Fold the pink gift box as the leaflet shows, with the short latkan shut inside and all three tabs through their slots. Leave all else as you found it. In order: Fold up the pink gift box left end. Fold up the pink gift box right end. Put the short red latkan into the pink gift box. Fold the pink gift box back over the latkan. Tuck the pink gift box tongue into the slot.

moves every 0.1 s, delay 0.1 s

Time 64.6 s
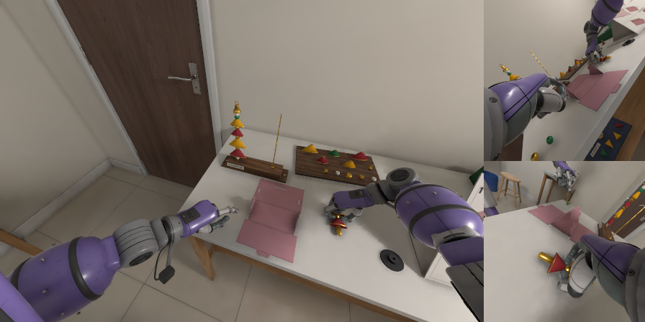C543 R580641326489599492404491525003t518533605i519560607m506544572r490540563e591574261 L484624313532591528433542440000t533422594i529391621m505460564r490462559e393580242

R500485500500501500500m500500497
R498477500502505502500t500505498i500495498m500500497r500500497e517500483
R496471500503510504500m500500497r500501497
R494465499504514505500t500505498i501494498m500500497
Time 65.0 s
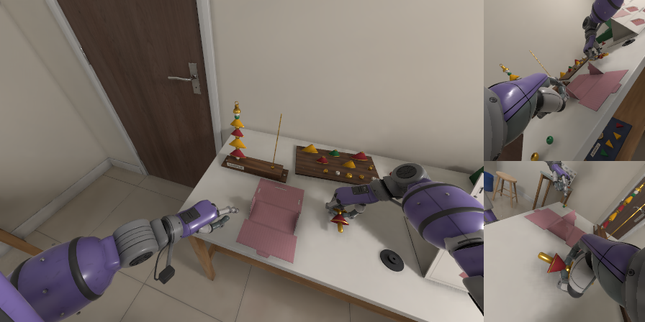C544 R580634326487599494405490529002t518534606i518559607m506544568r490541560e595574258 L484624313532591528433542440000t533422594i529391621m505460564r490462559e393580241

R492462499504516506500m500500497r500501497 L500500500
R490463499505517506500t500506498i501494497m500500497
R488468499504517506500i501494497r500501498
R486477499504518505500
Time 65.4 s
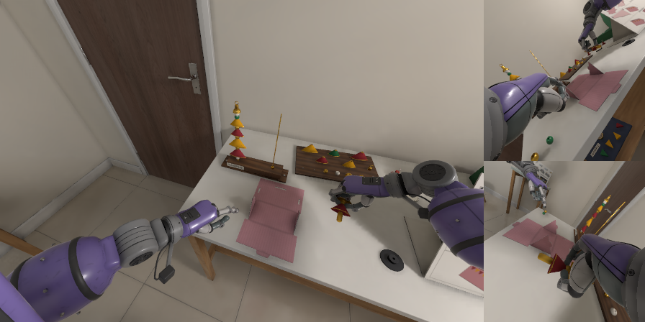C543 R576619327480598504415481549002t517534606i518559608m506544564r490542557e603576244 L484624313532591528433542440000t533422594i529391621m505460564r490462559e393580242

R483485500503518504500m500501499r500501499
R480493499503519502500
R478498500502519502500
R476501500502519502500
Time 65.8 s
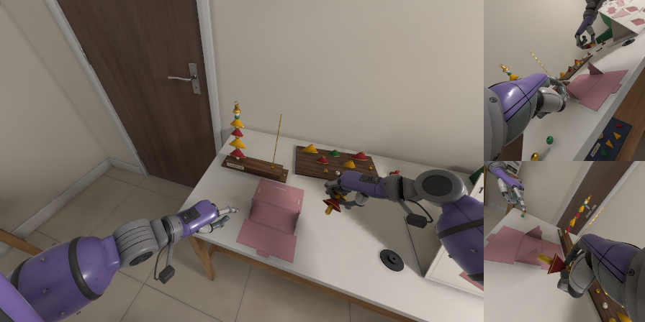C543 R569613327479597514432475569002t517534606i518559608m506545563r490543556e606578234 L484624313532591528433542440000t533422594i529391621m505460564r490462559e393580242

R476502500502518502500
R476503499502518501500
R476503499502518501500
R476503500502519501500
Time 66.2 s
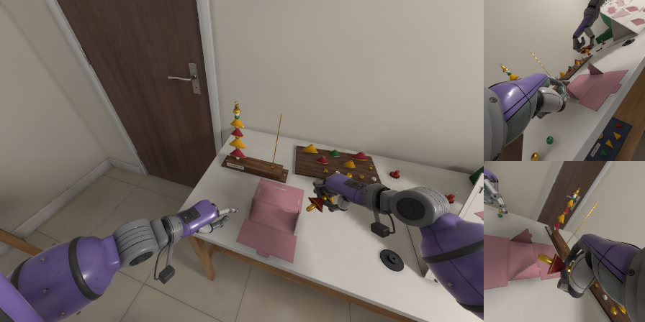C543 R559614327481596521453472584002t517534606i518559608m506545563r490543556e605582228 L484624313532591528432542440000t533422594i529391621m505460564r490462559e393580242

R477502500502519501500
R477502500502519501500
R477503501502519501500
R477503501502519501500
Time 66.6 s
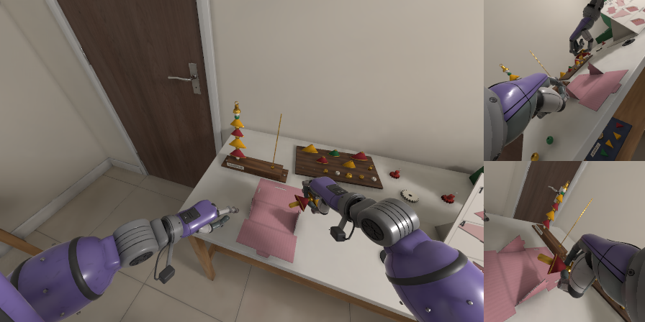C543 R549615327486595528477469592002t517534606i518559608m506545563r490543556e594592225 L484624313532591528432542440000t533422594i529391621m505460564r490462559e393580242

R476503500502519501500
R477503500502519501500
R476504500502519500500e451518498
R476504500502519500500e456513501
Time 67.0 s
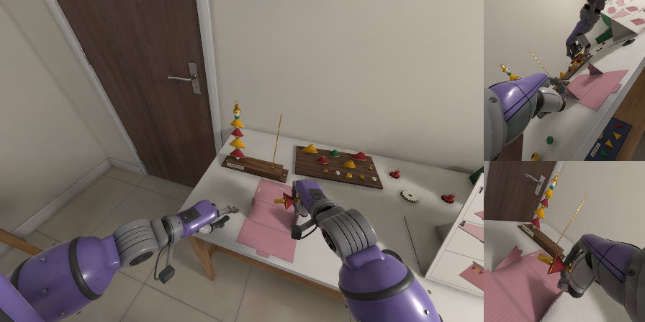C543 R540616328492594534504466594002t517534606i518559608m506545563r490543556e575603223 L484624313532591528432542440000t533422594i529391621m505460564r490462559e393580242

R476503500502518500500e463508504
R479503500501516501500e471505506
R482502501501514501500e479502508
R486502501501511500500e485501508
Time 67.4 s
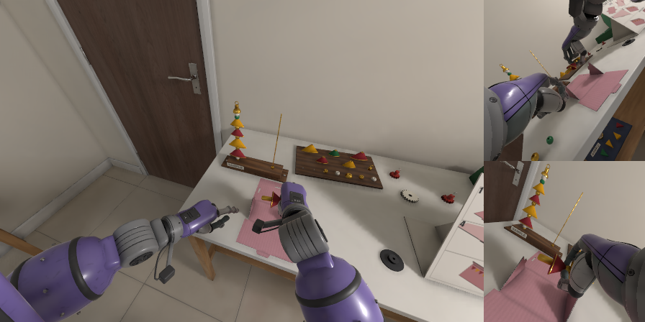C543 R531617328500593537527464589002t517534606i518559608m506545563r490543556e559607224 L484624313532591528433542440000t533422594i529391621m505460564r490462559e393580242

R489501501501508500500e489500507
R494501500
R498500500500501500500
hold
